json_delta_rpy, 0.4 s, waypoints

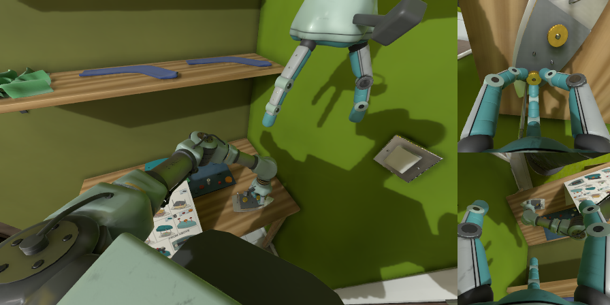R 383 24 619, 0 0 -100, 0 100 0, 142, tips 0 -82 147, 71 41 147, -71 41 147. L 522 64 42, 0 0 -100, 7 100 0, 21, tips 0 19 146, 16 -9 147, -16 -9 147. Base. Camera 101 35 745, 65 30 -70, 42 -91 0

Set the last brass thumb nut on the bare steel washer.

{"right": {"position": {"x": 0.1, "y": 0.2, "z": 0.0}, "rotation": {"roll": 0.0, "pitch": -0.1, "yaw": 0.0}}, "left": {"position": {"x": -0.1, "y": -0.1, "z": 13.4}, "rotation": {"roll": 0.1, "pitch": 0.3, "yaw": 54.3}, "grip": 0.20, "thumb": {"thumb_x": 0.0, "thumb_y": 2.6, "thumb_z": 0.0}, "index": {"index_x": 2.9, "index_y": -2.4, "index_z": 0.0}, "middle": {"middle_x": -4.1, "middle_y": -1.6, "middle_z": 0.1}}, "base": {"forward": -0.1, "left": 0.0, "turn_left": 0.0}}
